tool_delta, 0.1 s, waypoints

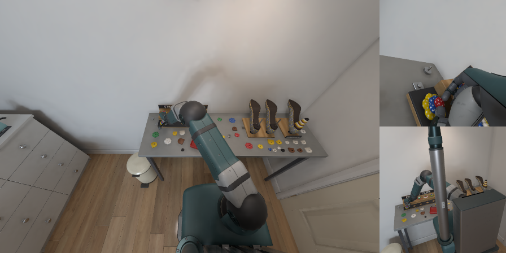R -207 776 649, -11 98 19, -50 -22 84, 6, tips 18 32 106, 18 62 108, 7 44 66. Base. Camera 802, 0 79 61, 100 0 0

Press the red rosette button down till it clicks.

R500500501501500500494t500500499i501494499m500500500 B500500500
